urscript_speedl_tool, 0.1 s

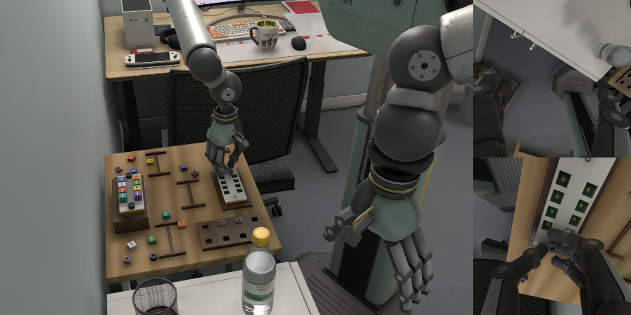R -22 773 991, 0 100 0, -80 0 -60, 11, tips 0 -15 144, 23 3 145, 0 14 147, -23 4 145. L 199 534 458, 0 100 0, -65 0 76, 126, tips 0 76 145, 23 -74 147, 0 -74 147, -23 -74 147. Camera 1629, 0 60 80, 100 -1 0

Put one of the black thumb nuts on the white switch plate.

speedl(in_tool([0.004, 0.002, 0.003, 0.00, 0.00, -0.42]), a=5) # right
rq_move(230) # right
set_thumb([0.000, -0.010, 0.000]) # right
set_index([0.000, 0.000, 0.000]) # right
set_middle([0.000, 0.015, 0.005]) # right
set_ring([0.000, 0.000, 0.000]) # right
speedl(in_tool([0.000, 0.000, 0.000, 0.00, 0.00, 0.00]), a=5) # left
rq_move(0) # left
set_thumb([0.000, 0.000, 0.000]) # left
set_index([0.000, 0.000, 0.000]) # left
set_middle([0.000, 0.000, 0.000]) # left
set_ring([0.000, 0.000, 0.000]) # left
